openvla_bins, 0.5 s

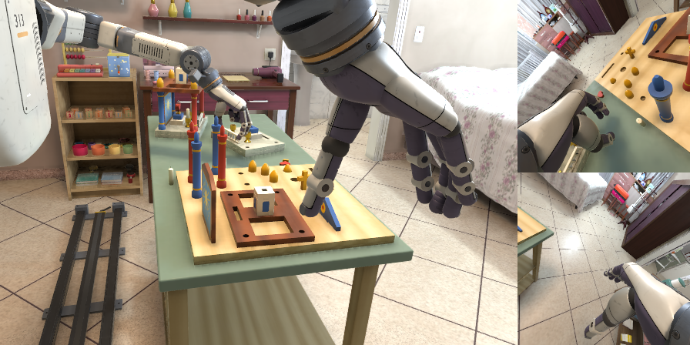R 101 23 360, -5 92 38, 96 -5 26, 96, tips 15 -12 123, 21 106 124, 4 106 125, -13 107 122, -28 104 102. L -78 -110 1161, -5 93 37, -100 -7 5, 33, tips 15 -23 124, 24 -70 126, 6 -71 126, -10 -41 66, -21 -39 60. Base. Camera 439, 5 -92 -38

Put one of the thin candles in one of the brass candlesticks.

128 128 128 128 128 128 255 128 128 128 128 128 128 128 128 128 128 128 128 128 128 128 116 163 104 130 118 123 87 128 128 128 128 128 128 128 128 128 128 128 128 128 128 128 128 128 128
